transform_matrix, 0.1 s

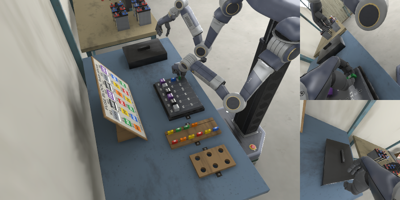R 382 -450 168, 0 1 -100, 83 -56 0, 30, tips 15 25 124, 21 69 125, 4 69 125, -12 70 122, -28 72 109. L 383 -134 57, 2 -2 -100, -1 100 -2, 3, tips 15 -37 124, 24 -55 125, 5 -55 125, -10 -43 56, -22 -42 51. Base. Camera 785 795 993, -13 -65 -75, -95 29 -8
right matrix: 0.562 0.827 0.002 0.382 0.827 -0.562 0.008 -0.450 0.008 -0.003 -1.000 0.168; gripper: 0.030; thumb: 0.015 0.025 0.124; index: 0.021 0.069 0.125; middle: 0.004 0.069 0.125; ring: -0.012 0.070 0.122; little: -0.028 0.072 0.109
left matrix: -1.000 -0.014 0.016 0.383 -0.014 1.000 -0.015 -0.134 -0.015 -0.015 -1.000 0.057; gripper: 0.003; thumb: 0.015 -0.037 0.124; index: 0.024 -0.055 0.125; middle: 0.005 -0.055 0.125; ring: -0.010 -0.043 0.056; little: -0.022 -0.042 0.051
base: 0.000 0.000 0.000

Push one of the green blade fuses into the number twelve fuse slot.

right matrix: 0.562 0.827 0.001 0.383 0.827 -0.562 0.008 -0.450 0.007 -0.003 -1.000 0.167; thumb: 0.015 0.024 0.124; index: 0.021 0.070 0.126; middle: 0.004 0.070 0.125
left matrix: -1.000 -0.014 0.013 0.384 -0.014 1.000 -0.007 -0.134 -0.013 -0.007 -1.000 0.052; gripper: 0.000; thumb: 0.016 -0.047 0.121; index: 0.023 -0.051 0.124; middle: 0.005 -0.050 0.123
